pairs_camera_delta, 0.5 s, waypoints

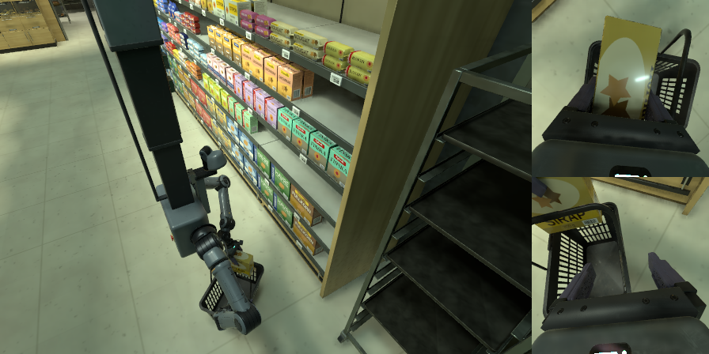R -135 722 1664, 29 8 95, 92 24 -30, 94. L -176 529 1833, 41 79 46, -39 60 -70, 74. Base. Camera 2005, -1 -76 -65

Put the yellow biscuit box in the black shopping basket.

R: position x=+1 y=+23 z=+21 grip=-7 | L: position x=+3 y=+77 z=+73 rotation rx=+0.1 ry=+0.0 rz=+0.0 grip=-4 | base forward=+0 left=+0 turn_left=+0.0
